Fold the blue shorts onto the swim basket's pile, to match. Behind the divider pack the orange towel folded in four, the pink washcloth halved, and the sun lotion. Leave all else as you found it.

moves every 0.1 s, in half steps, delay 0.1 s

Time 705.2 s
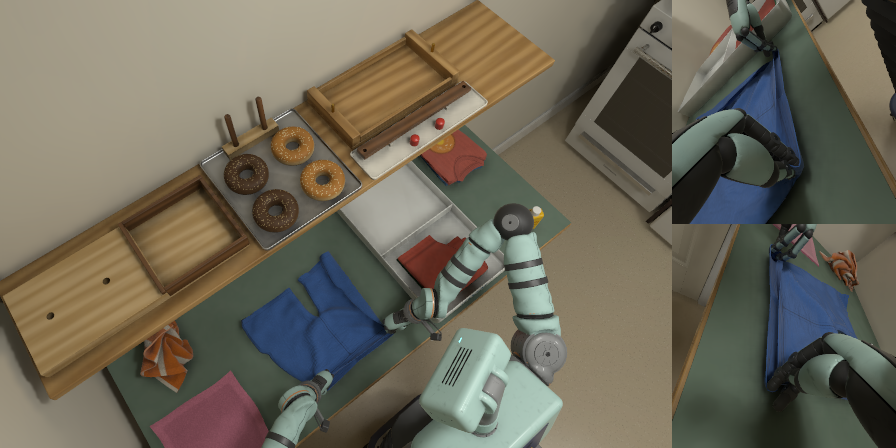C564 R541860343506600501401506492000t511560595i518541603m505528599e607769382 L491860303498600496448496415000t507462603i518462604m503456607e454803218

hold
hold
hold
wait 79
R505498496498492501500t506511492i498483491m500500499
R506498494498484501500t504499500i498489496m499505503
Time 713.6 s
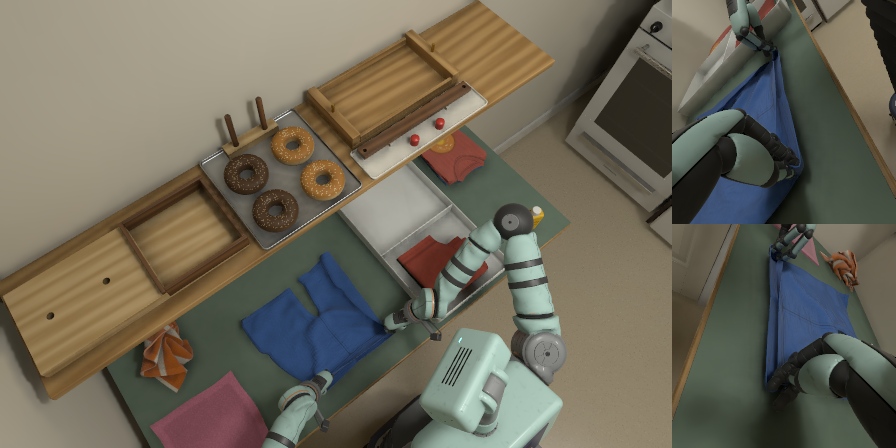C564 R541860342506600501401506489000t511560595i518541603m505528599e607770382 L491860303498600496448495415000t507462603i518462604m503456607e454803218

R507500496501482502500t502478508i500502501m498515506
R504498494501484502500t502478508i500502502m498512505
R504498492499484503500t502473508i500507501m499517505
R504498494499484503500t501479508i500503501m499511504
R503498495499484503500t500473509i501509500m499516505
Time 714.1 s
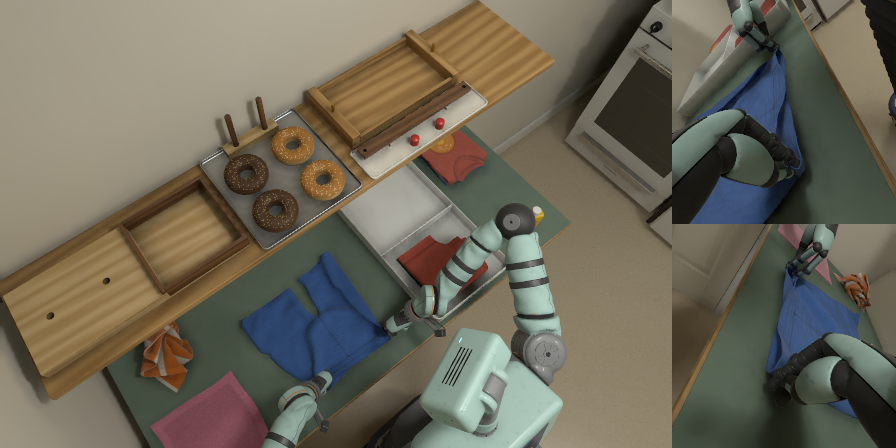C564 R542860341504600501404504474000t512554595i518541604m504533599e608769382 L490860303498600496448495415000t507462603i518463604m503456607e454802218

R503496495499484503500t499476511i501507501m498514506
R503498495500490500500t499470511i502513500m498519506
Rt498464511i503518501m498522506
Rt499467508i502523502m498526505
Rt497462507i502524503m499525505
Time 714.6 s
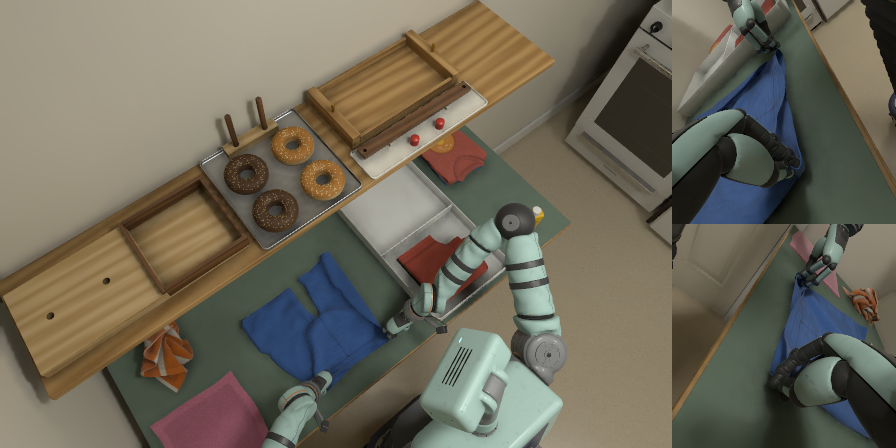C564 R542860341504600501406504466000t512540602i520551602m503548602e607767381 L490860303498600496448495415000t507462603i518463604m503456607e454802218

Rt499471504i500516502
Rt500487500i499506501m501508501
hold
Ri499500500
Rt501500499i499499500
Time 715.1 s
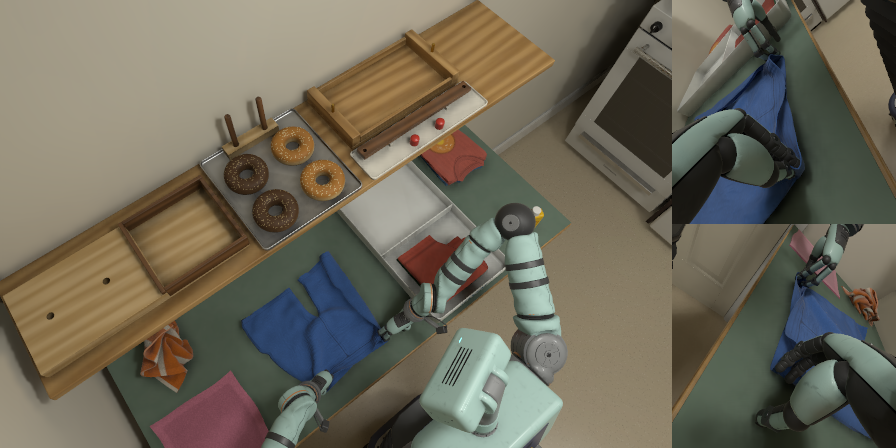C564 R542860341504600501406504466041t511513605i519566605m503566605e607767381 L490860303498600496448495415000t507462603i518463604m503456607e454802218

Ri499499500
hold
R502494499t501499500i499500501
R501484497500496500500
R502474493499492503500i499501500m500501500
R499468492499490503500
R500468494499490503500t500499500i500502500m500502500
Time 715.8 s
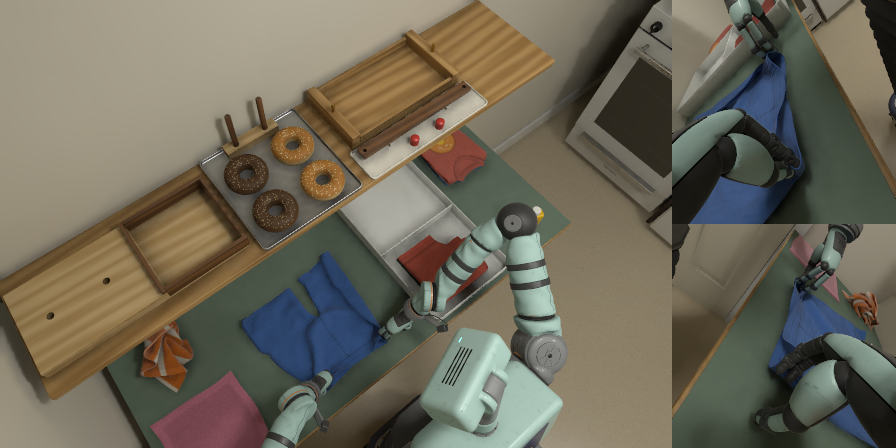C564 R542857340503600500407503463042t512512605i518566605m503566605e607761378 L490860303498600496448495415000t507462603i518463604m503456607e454802218

R500468494499492503500
R500468494499492503500t500498500
R500468494501490502500i500501500
R499470492501492502500
R500480494
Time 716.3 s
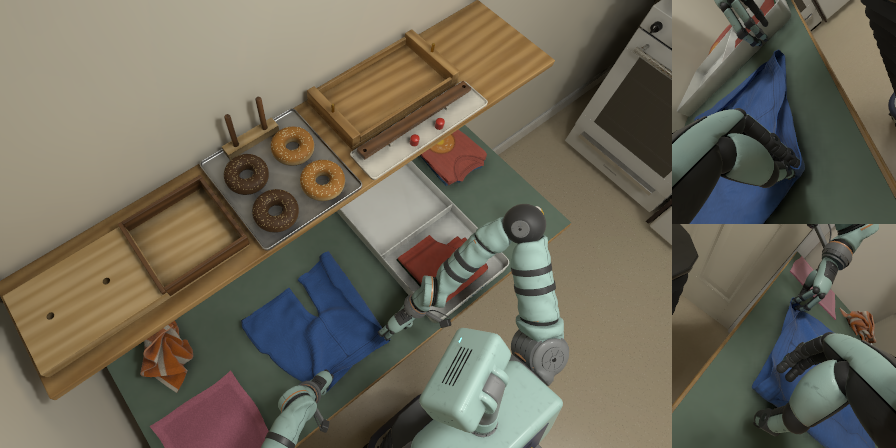C564 R541848338500600500411500455045t512510605i518568605m503568605e605749369 L490860303498600496448495415000t507462603i518463604m503456607e454802218

R503492497500498500500
hold
hold
R502498499
hold
R495498504500508500500t501497500i500503500m501503500
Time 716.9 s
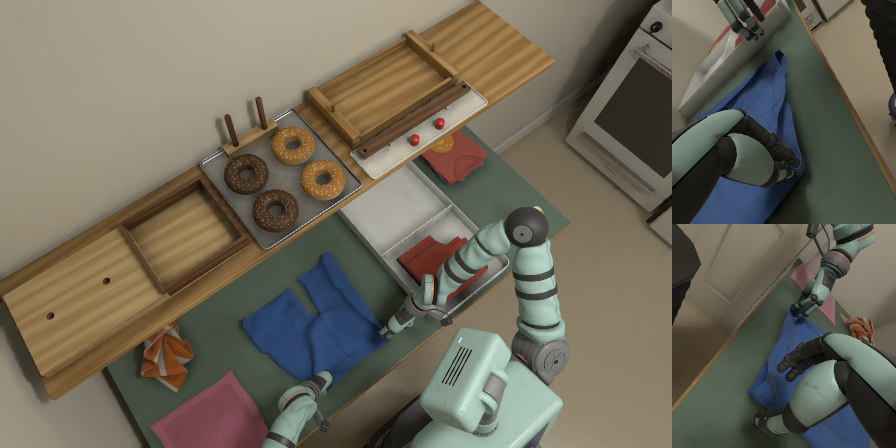C564 R541847338500600500412500453046t512510605i518569605m503568605e605747367 L490860303498600496448495415000t507462603i518463604m503456607e454802218

R480496515500520500500
R470494525500528500500t500495500i500505500m500506500
R469494527500530500500t500496500 L502498499500502500500
R468494525501530502500t500495500i500504500m500505500
R468494525501530502500t500495500i500504500m500504500
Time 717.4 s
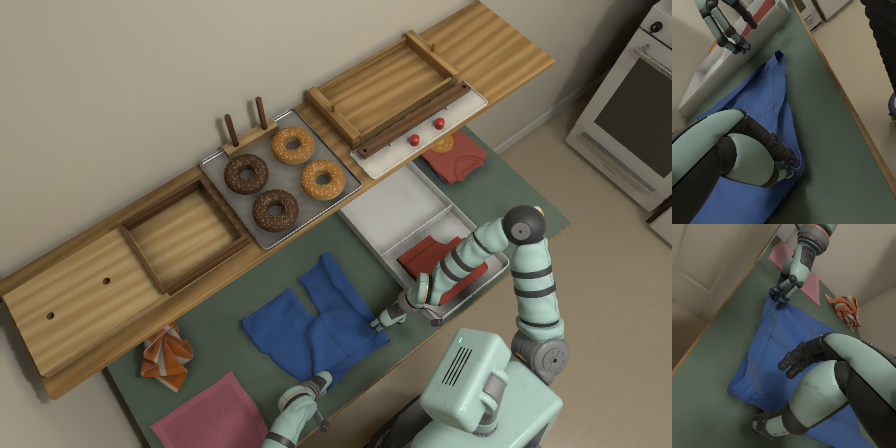C564 R534846343501600500404501474055t513506605i518574605m503574605e605752372 L490860303498600496447495415000t507462603i518463604m503456607e454803218

R469494527501530502500t500495500i500505500m500505500
R468494525500530500500t500495500i500505500m500504500e479508501
R466494526500530500500t500495500i500505500m500505500
R466492526501530502500t500495500i500504500m500505500
R468492525501530502500t500495500i500505500m500505500
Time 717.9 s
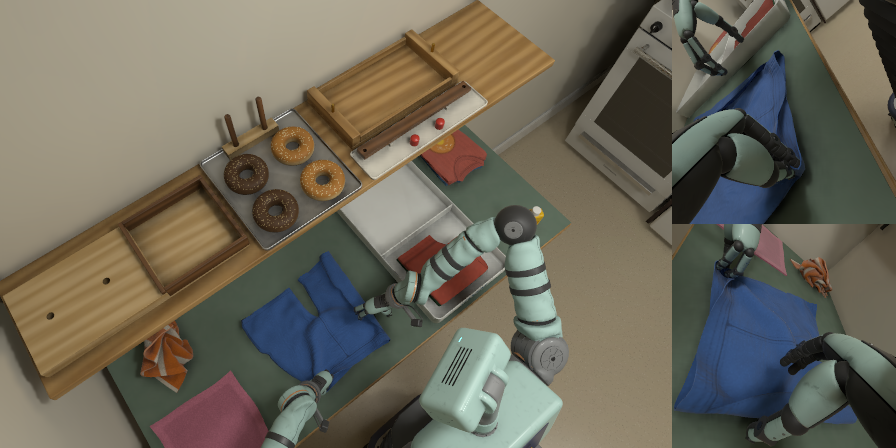C564 R525846350501600499400501500068t513499605i518580605m503579605e601755372 L490860303498600496447495415000t507462603i518463604m503456607e454803218

R468494525503530501500t500496500i500504500m500505500
R465498528503532501500t500497499i500503499
R461506536500534500500i500501500
R458512539500534500500t500498499i500502499m500502500
R456512540501536502500t500498500i500501500e449514485
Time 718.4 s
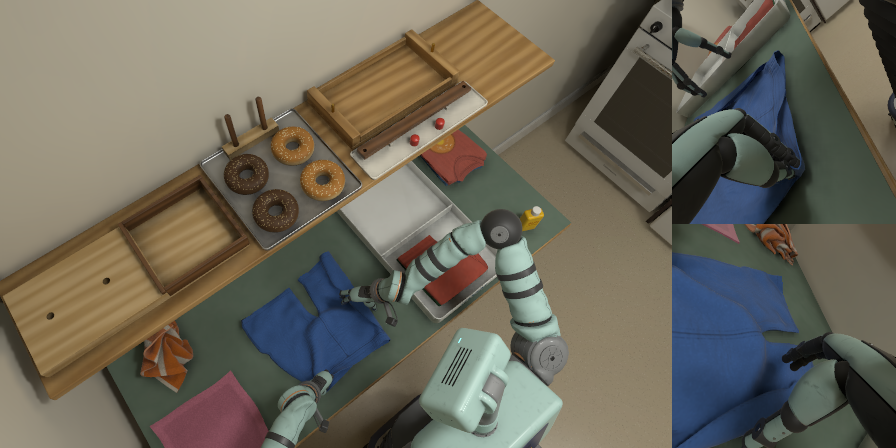C564 R513846359501600499406501533080t512493604i518586605m503586605e590758370 L490860303498600496447495415000t507462603i518463604m503456607e454803218

R456512540501536502500t500498500i500501500m500502500
R456512540503536501500
R456514540502536499500t500499500i499501500m500502500
R456512540502536499500
R457512542501536502500t500499499i500501499
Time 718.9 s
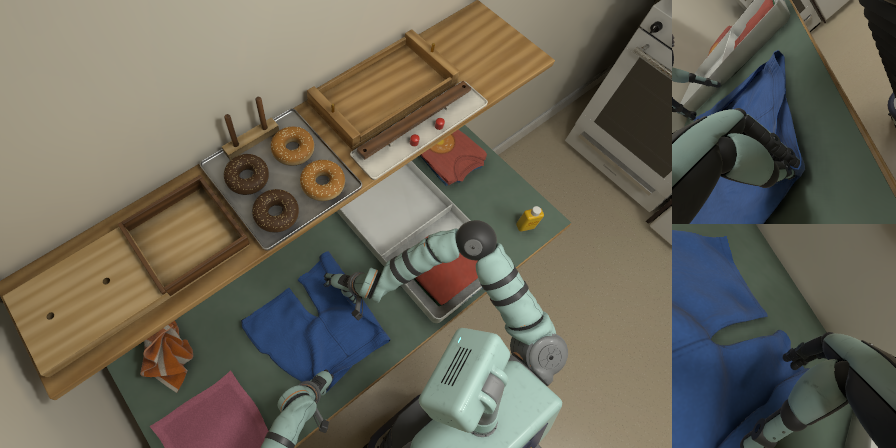C564 R500851370501600499423501563081t512491604i518588605m503588605e576763365 L490860303498600496447495415000t507462603i518463604m503456607e454803218

R457512542501536502500m500501500
R468518532503528501500t500499500
R488528515i500503499
R500534506
R503534503
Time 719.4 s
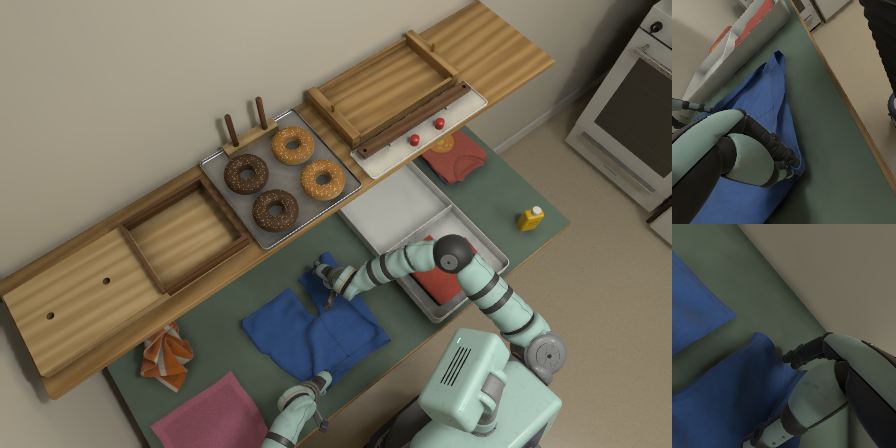C564 R491857378501600500439501579081t512489603i518586605m503589605e568771362 L490860303498600496447495415000t507462603i518463604m503456607e454803218

R504526501
hold
R504500499500500500500
hold
hold
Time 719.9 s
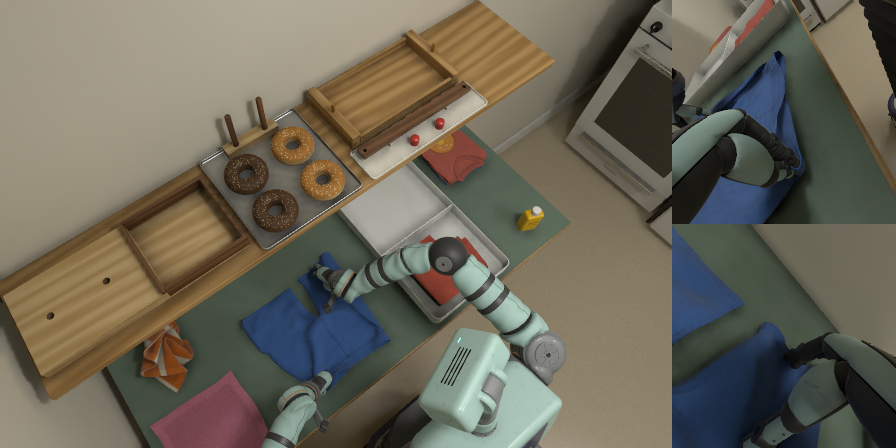C564 R492862378500600500439500579081t512490603i518588605m503590605e567774363 L490860303498600496447495415000t507462603i518463604m503456607e454802218

R502496499
R504496501
R513496508
R524496515
R529496518
R529496518e523510526
R527496518e532514532
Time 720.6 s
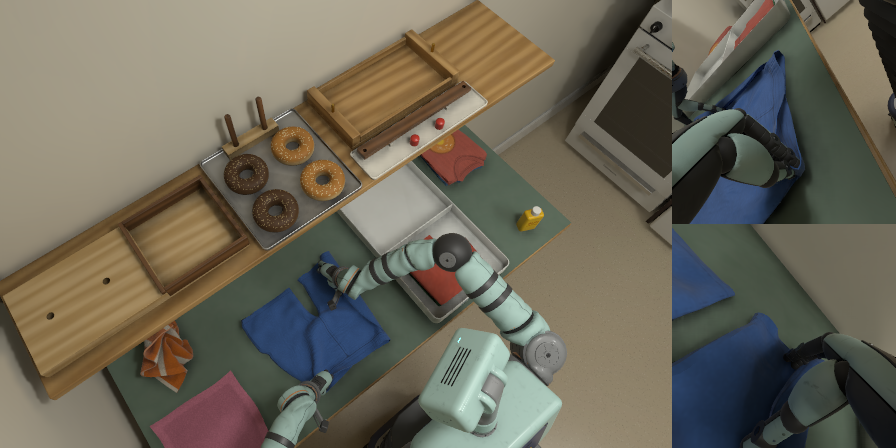C564 R496862382500600500439500579081t512490603i518588605m503590605e572773367 L490860303498600496447495415000t507462603i518463604m503456607e454802218

R527496518e528512527
R529498518e521506518
R529496518e519498513
R528496516
R527496517
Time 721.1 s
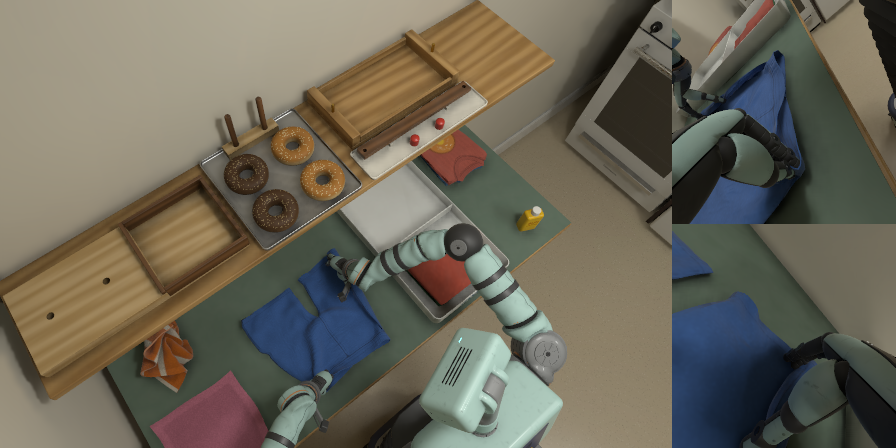C564 R503862387500600500439500579081t512490603i518588605m503590605e579773372 L490860303498600496447495415000t507462603i518463604m503456607e454802218

R527496518
R528496520
R527496518
R528496516
R526494515
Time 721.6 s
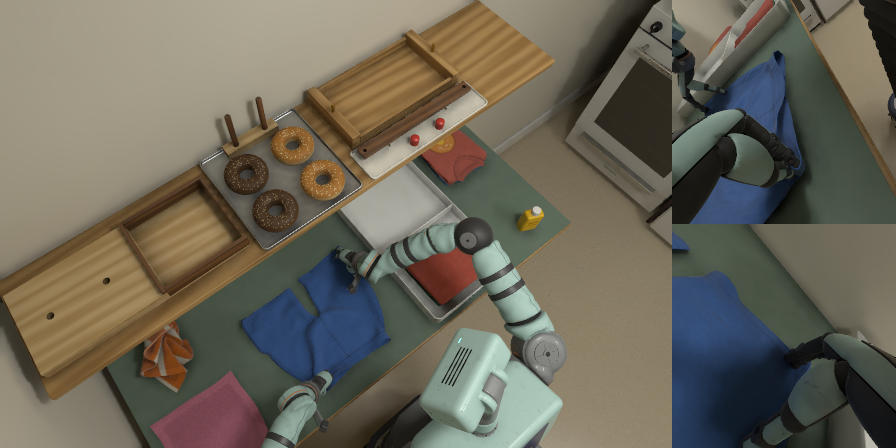C564 R510862393500600500439500579081t512490603i518588605m503590605e585772376 L490860303498600496447495415000t507462603i518463604m503456607e454802218

R523494513e521508514
R523494513e525514517
R522494516e526510515
R521492514
R522490510
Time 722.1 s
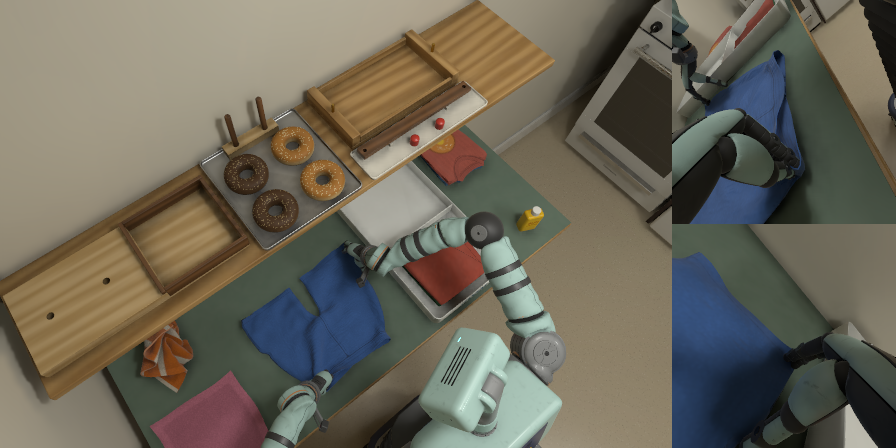C564 R515860397500600500439500579081t512490603i518588605m503590605e592773379 L490860303498600496447495415000t507462603i518463604m503456607e454802218

R518476504
R513460496
R513454489
R513454489
R512454492
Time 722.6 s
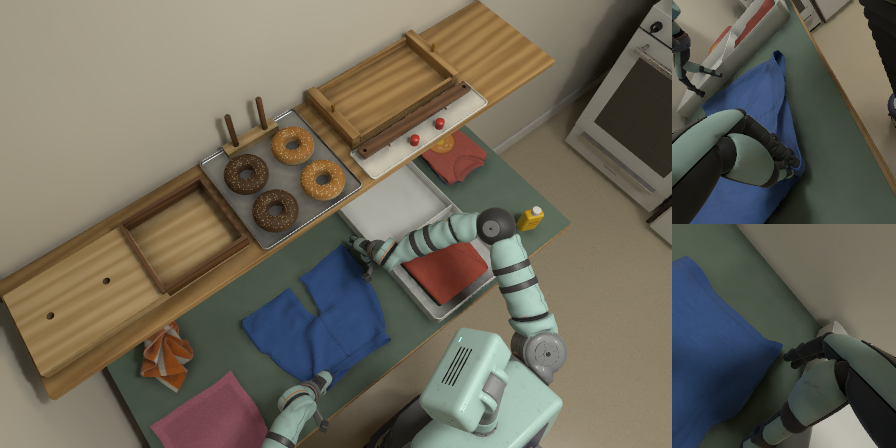C564 R519852397500600500439500579081t512490603i518588605m503590605e598767379 L490860303498600496447495415000t507462603i518463604m503456607e454802218

R510458492
R509474495
R505490496
hold
hold
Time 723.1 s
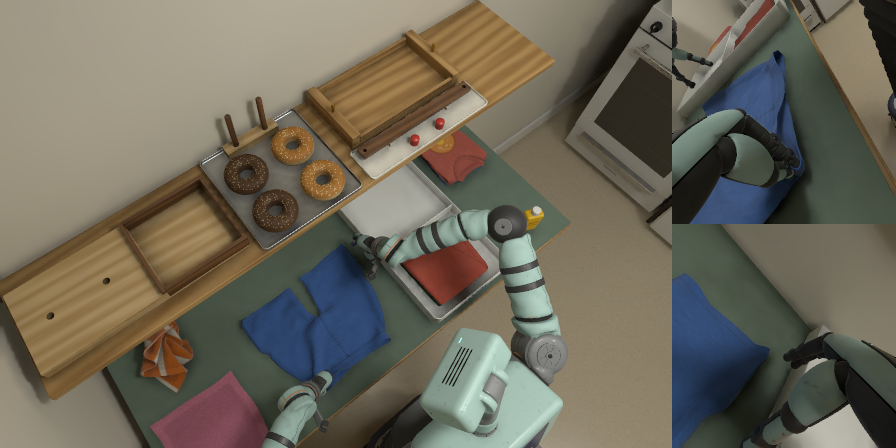C564 R521846396500600500439500579081t512490603i518588605m503590605e600764378 L490860303498600496447495415000t507462603i518463604m503456607e454802218

R502496499
hold
L503498497500504500500t510469482i497519488m502515491
L503498497500510500500t508484492i499507495m501507494
L503498495502514499500t506500499i500496500m501500497
L504498494504516499500t506512502i501485502m501492498
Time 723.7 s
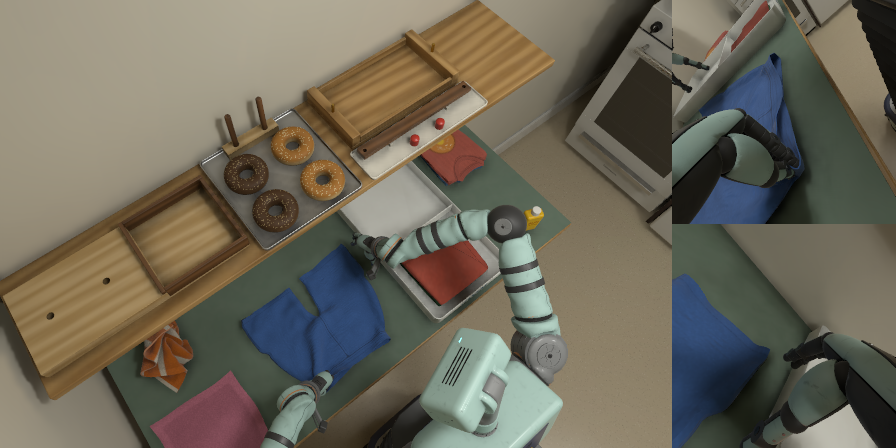C564 R521846396500600500439500579081t512490603i518588605m503590605e600764378 L490860303498600497442496419000t507461602i516461604m502454607e454803218

L504498494501516497500t507509503i502490502m501498499
L504498494501516497500t508516503i502485502m501495499
L503498497502512499500t504507501i501494501m500498500
Lt500509500i500492500m500492500
Lt499510500i499490500m500489500
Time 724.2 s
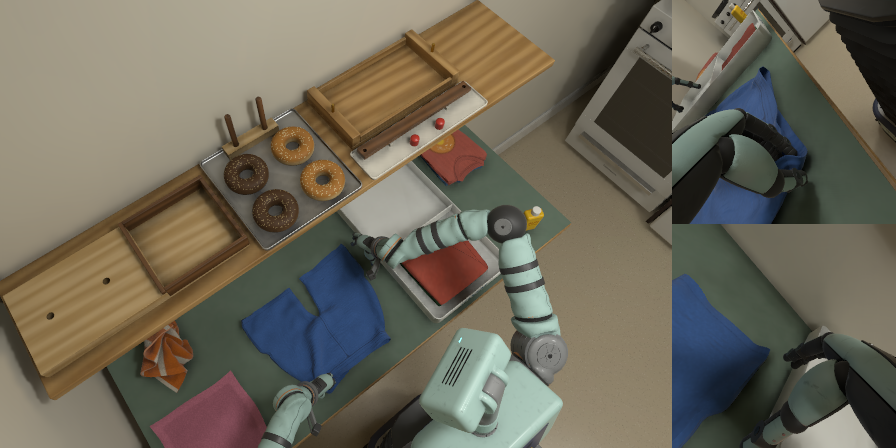C564 R521846396500600500439500579081t512490603i518588605m503590605e600764378 L491861302498600499433498426016t514475605i519446606m503447605e454803218

Lt498510500m500489500
hold
hold
hold
hold
hold
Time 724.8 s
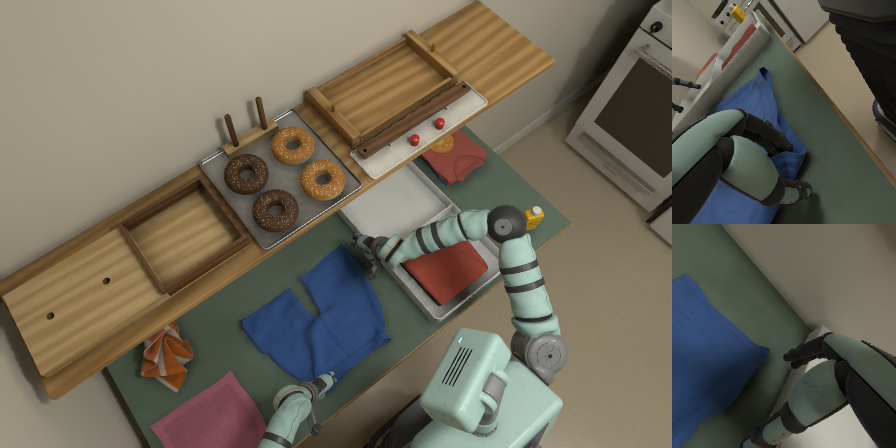C564 R521846396500600500439500579081t512490603i518588605m503590605e600764378 L491861302499600499433498426036t512485605i518437606m503436605e454803218

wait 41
L504488499i500499500m500499500
L506472498500502500500
L506462498t500501500i500498500
L506460498502504499500m500499500
L506458498501504497500t500502500m500499500
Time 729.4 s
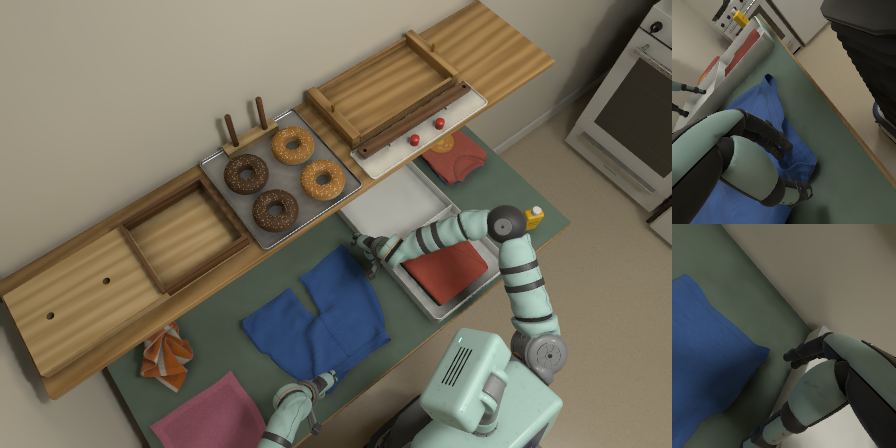C564 R521846396500600500439500579081t512490603i518588605m503590605e600764378 L492854302499600499431499427038t512486605i518435606m503436605e455800217

L506458498
L506468498500502500500
hold
hold
hold
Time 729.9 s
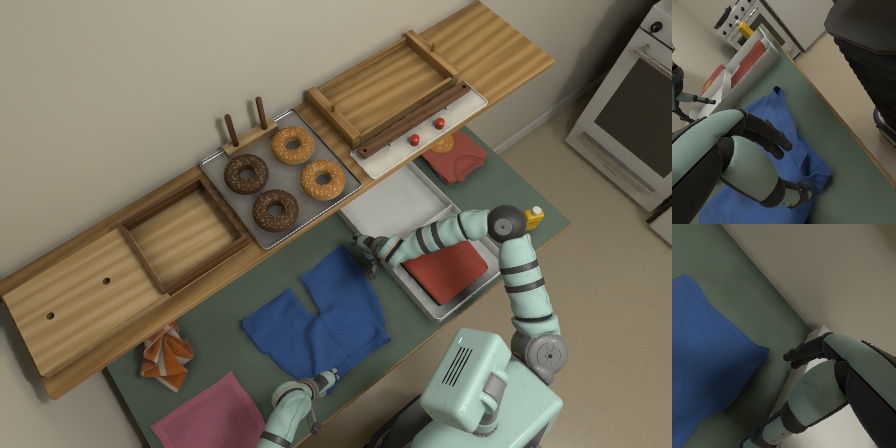C564 R521846396500600500439500579081t512490603i518588605m503590605e600764378 L492848302499600499430499428040t512487605i518435606m503435605e455797217

R497492472500484500500t500504501i500499500m500499500 L476492516503498503500
R494488445500470500500t500506501i500497501m500497500 L452486533506498504500
R491486435501464502500i500495501m500495500e505492496 L445484537508498506500
R491486435501464502500t500506501i500497500m500495500 L443484538507496508500
R491486435500464500500t500504500i500499499m500495500 L444484540507496508500
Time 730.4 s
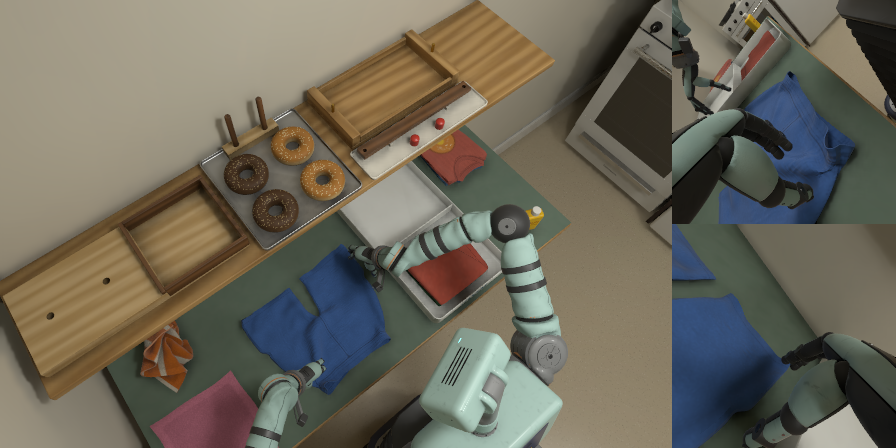C564 R519843383500600501421499561075t513496604i518581607m503585605e602762377 L480845309495600504432500427040t512487605i518435606m503435605e454799220

R491486435498464501500t500505500i500499499m500495500 L446484539506496506500
R493486435498464501500t500504500i500497498m500495500 L445484537506496506500
R494486437498464501500t500505500i500496498m500495500 L445486537507496508500
R491486435498464501500t500505500i500509498m500495500 L446484539509496508500
R491488435500464500500t500505500m500495500 L447486538507496508500e495510535
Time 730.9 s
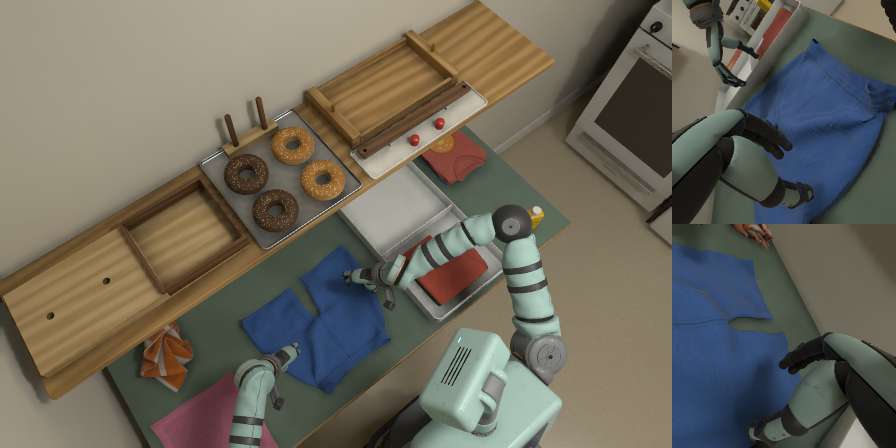C564 R516840365500600500405500531062t513503605i517578606m503578605e602760376 L464842320490599510434501425040t512487605i518435606m503435605e452803227

R486494431500466500500m500495500 L453496537507496508500e495512537
R480500427498468501500i500497500m500499500 L459506537506498506500e497518535
R477504425498468501500t500507500i500492501m500499500 L464512537506498506500
R477504425500468500500t500503500i500498500m500496500 L464510537507496508500
R479502425500468500500i500497499 L466510537505496509500
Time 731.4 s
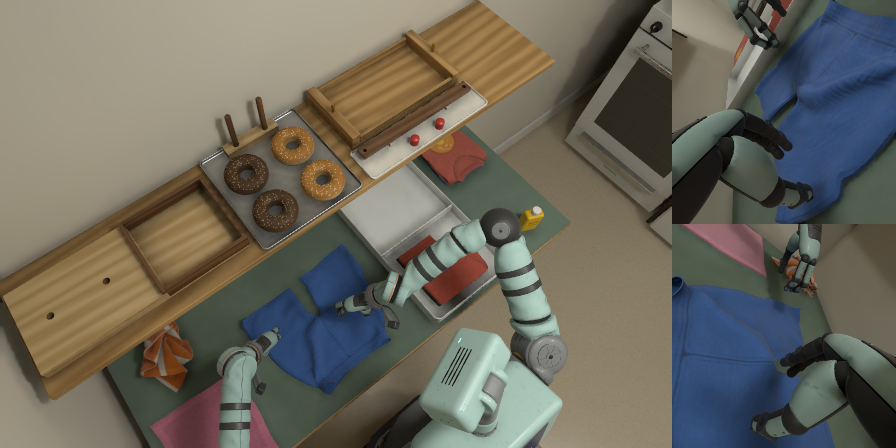C564 R511841345500600500400500499054t513509605i517577607m503574605e593760373 L451844331483598515436501423040t512487605i518435606m503435605e451807236

R480502427498468501500i501498498m500496500 L466510537504498507500
R480504427498470501500e454508482 L466510537506498506500
R477502425498470501500t500501500i500495499m500498500e450508476 L466510537507498508500
R477502425500468500500i500503500m500499500 L464510537507498508500
R479504425501468502500t500507500i500499500m500497500 L464510537504496507500
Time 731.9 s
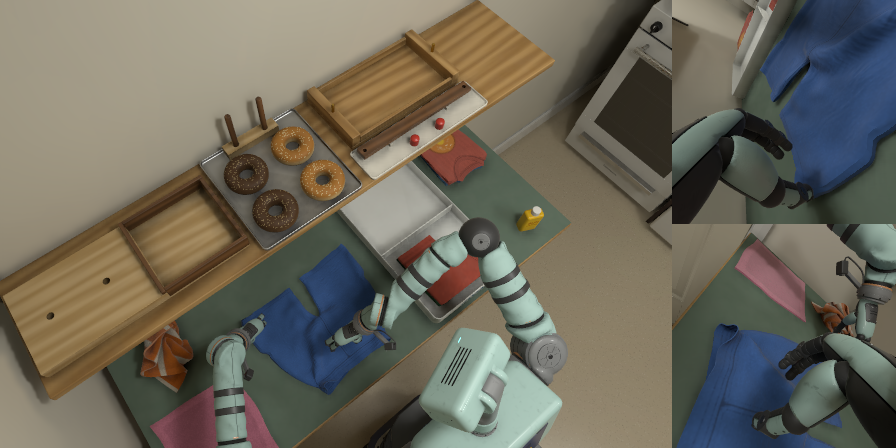C564 R504842324500600500405500469050t513509605i518574606m504569605e580762367 L440848341477596519438501422040t512487605i518435606m503435605e451812246

R480504427499468503500t500502500i500497500m500498500 L466510539504496507500
R482502432498470501500i500493499 L470510535504498507500
R490500457498482501500t500502500i500500499m500499500 L482504521
Rt500509499i500498500m500497499
R503496497t500499500m499500500
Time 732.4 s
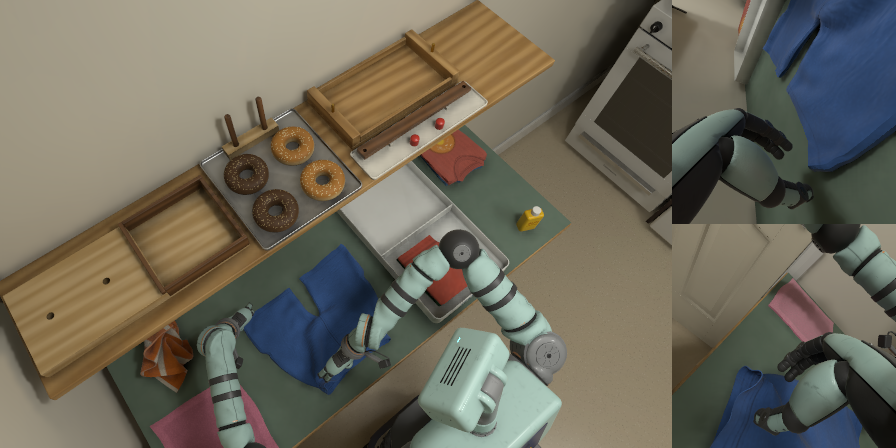C564 R500843311500600500413500450042t513514604i518572605m504567605e572766363 L432850348474594520439500421040t512487605i518435606m503435605e453814254

Ri500496500m500501500 L506496498503500501500
hold
hold
hold
hold
R504498501 L504494501
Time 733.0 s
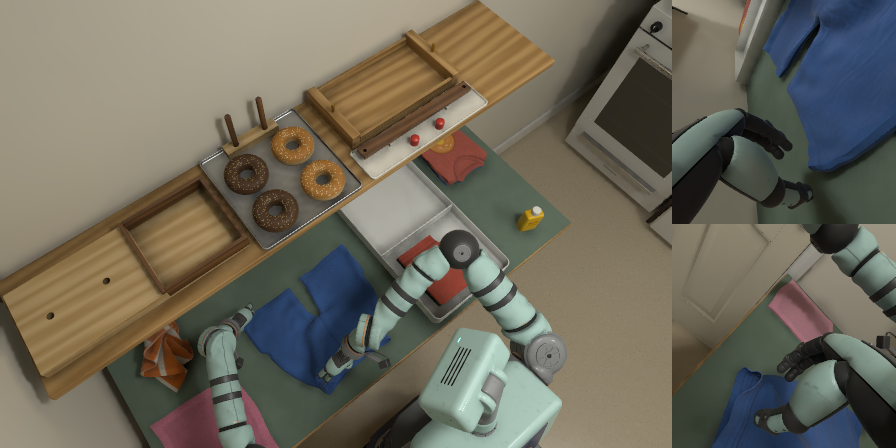C564 R500843311500600499413499451044t513511605i518568605m504568605e572766363 L432851348473594521439501421040t512487605i518435606m503435605e452815254

hold
R504498501
hold
hold
R484512495502498499500 L503502497i500499500m500499500
R463524489502496499500 L504508494498502501500t500501500i500498500m500498500
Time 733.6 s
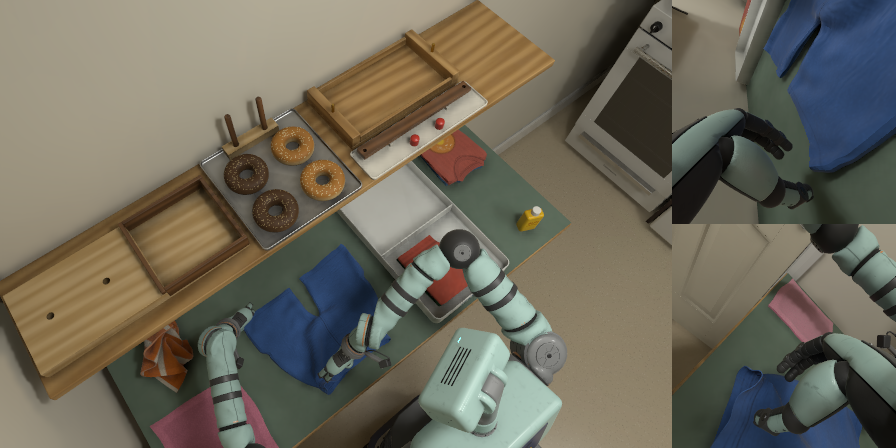C564 R499844311500600500413500450044t513511605i518568605m504568605e571768363 L433851348473594521439501421040t512487605i518435606m503435605e452815254

R458528487500496500500 L504510494498504501500
R458528489501496502500 L504512494500506500500
R459526490501496502500 L506512494t500501500m500499500
R463526489500496500500 L506510494501504502500
R477522493 L505510496
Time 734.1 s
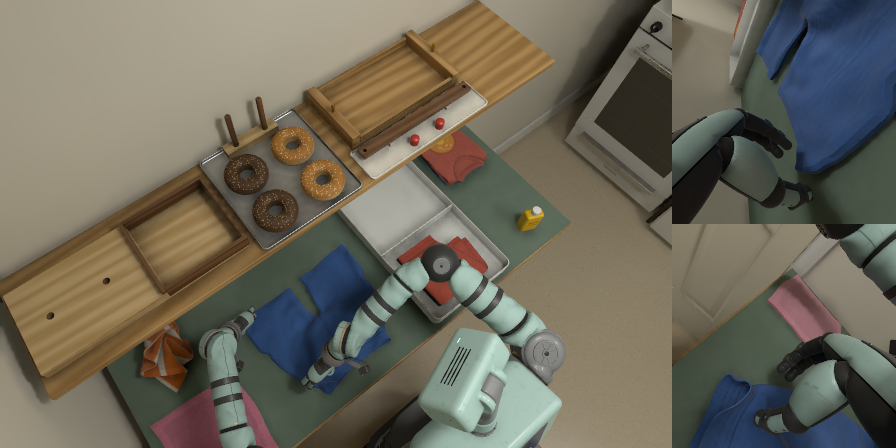C564 R487852308501600500415501447044t513511605i518568605m504568605e563778360 L433855347474594522436500423043t512488605i518433606m503433605e453817253

R493520498 L504512499
R500518500 L504514499
R502518499501500502500 L504514499
R502518499e495512497 L502512499
R502518499 L502512499
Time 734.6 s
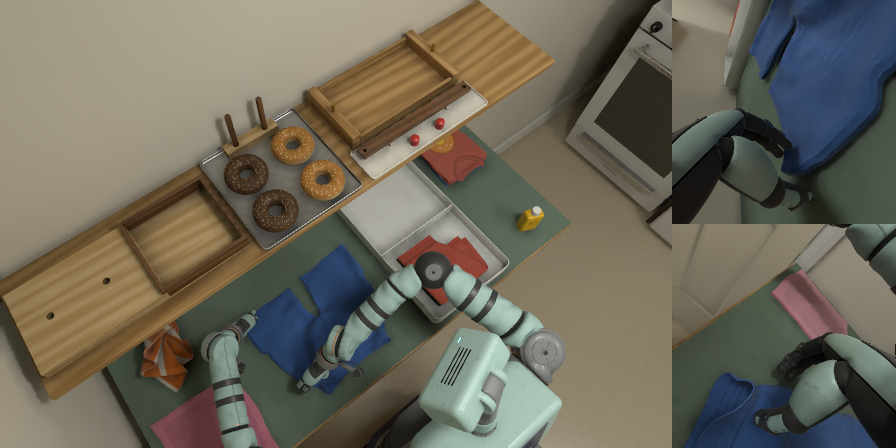C564 R485859307500600500416501446044t513511605i518568605m504568605e559784357 L433860347474594522435500424043t512488605i518433606m503432605e453820253

R502518499 L502514499
R502518499 L502512499
R504510501 L504506499
hold
Li500499500
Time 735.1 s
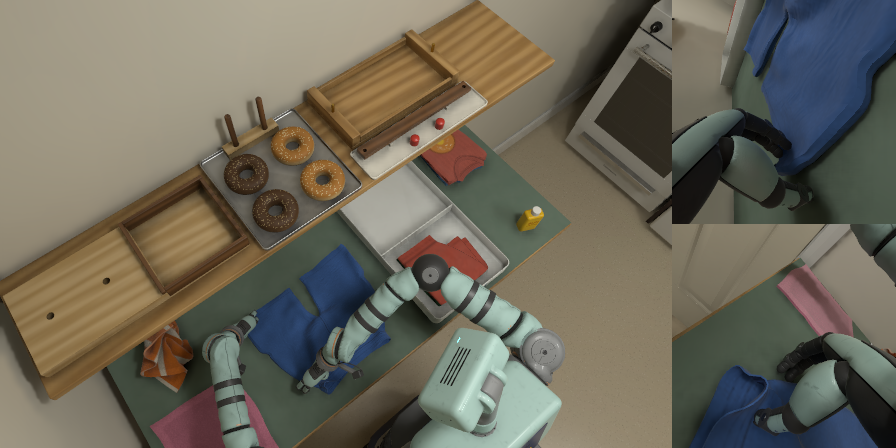C564 R485863307500600501416501446043t513512604i518568605m504568605e558786357 L433863347474594522435500424043t512488605i517433606m503432605e454821253

Rt500502500i500497500m500497500 Lt501497500i500503500m500503500
Rt500508500i500491500m500492500 Lt501491500i500509500m500509500
Rt500512500i500488500m500488500 Lt500488500i501512500m500512500
Ri500488500m500488500 Lt500493500i501508500m500507500
Rt500502500i500499500m500499500 Lt500493498i500506499m500503499
Rt501509498i500495499m500497499 Lt500498499i500504499m500503499
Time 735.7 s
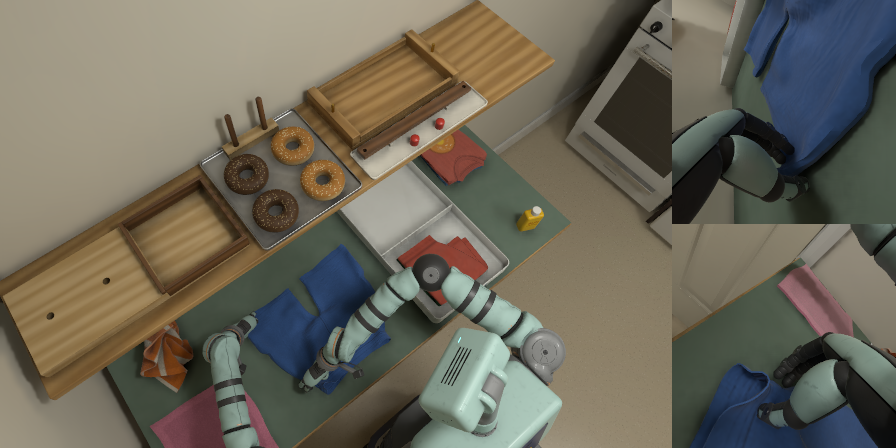C564 R485863307500600501416501446024t512519605i518556605m504556605e558786357 L434862347474594522435500424024t513479605i518442606m503443606e454821253

Rt501516496i500491498m500496499 Lt500497499i500504499m500502499
Rt502519495i499489497m500493498 Lt501493498i500507498m500503499
R501498497 Lt501487496i500510497m500504499
Rt501509497i500494498m500496499 Lt501487496i500510497m500504499
Ri500496499 Lt501490497m500504499
